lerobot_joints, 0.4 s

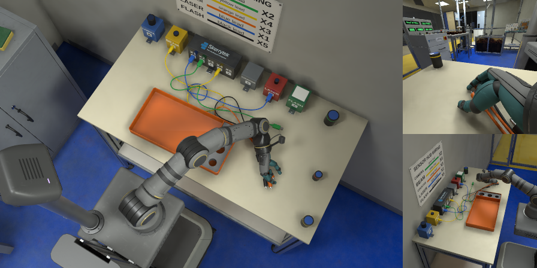R joints 16 65 -14 60 141 -84 6, 433 -358 12, -1 -73 -68, -100 1 0, 18, tips 12 18 104, 13 61 106, 5 37 62. Torso joints 533. Base. Camera -31 -352 1619, 28 20 -94, 50 -87 -3
{"j1.pos": 16.2, "j2.pos": 65.3, "j3.pos": -14.2, "j4.pos": 59.7, "j5.pos": 141.1, "j6.pos": -83.8, "j7.pos": 6.4, "grip.pos": 22, "thumb_x.pos": 12.5, "thumb_y.pos": 18.0, "thumb_z.pos": 104.4, "index_x.pos": 12.8, "index_y.pos": 60.8, "index_z.pos": 105.6, "middle_x.pos": 5.0, "middle_y.pos": 36.5, "middle_z.pos": 62.3, "t1.pos": 533.0, "forward.pos": 0.0, "left.pos": 0.0, "turn_left.pos": 0.0}

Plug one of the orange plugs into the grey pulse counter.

{"j1.pos": 16.8, "j2.pos": 70.9, "j3.pos": -12.8, "j4.pos": 48.6, "j5.pos": 146.2, "j6.pos": -95.8, "j7.pos": 9.8, "grip.pos": 23, "thumb_x.pos": 12.6, "thumb_y.pos": 17.9, "thumb_z.pos": 104.3, "index_x.pos": 12.7, "index_y.pos": 60.9, "index_z.pos": 105.5, "middle_x.pos": 4.7, "middle_y.pos": 36.8, "middle_z.pos": 61.8, "t1.pos": 532.9, "forward.pos": 0.0, "left.pos": -0.2, "turn_left.pos": 0.0}
